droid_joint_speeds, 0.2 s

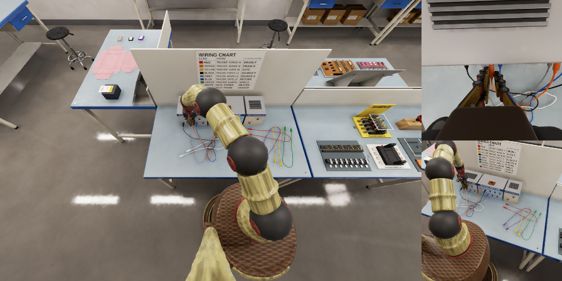R joints -28 54 28 58 -3 37 29, 684 336 102, 7 0 -100, 2 -100 0, 11. Torso joints 413. Base. Head 0 63. Camera 44 197 1083, 45 0 -90, 0 -100 0

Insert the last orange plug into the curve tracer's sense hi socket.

[0.00, 0.02, -0.01, -0.02, 0.00, 0.01, 0.00, 1.00, 0.000, 0.000, 0.000, 0.00, 0.00, 0.00]
